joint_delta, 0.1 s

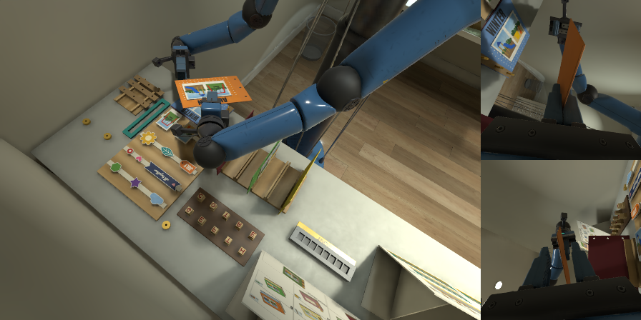R joints 52 6 58 -81 110 -26, 422 -315 193, 58 76 29, 22 19 -96, 36. L joints -24 37 41 70 -106 161, 433 -161 230, -67 -69 -27, -21 -18 96, 6. Torso joints 796. Base. Camera 759 201 788, -38 -26 -89, -69 72 8

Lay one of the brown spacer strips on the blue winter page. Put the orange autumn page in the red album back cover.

R492495511505492504500 L500500499499500498494 B500500500
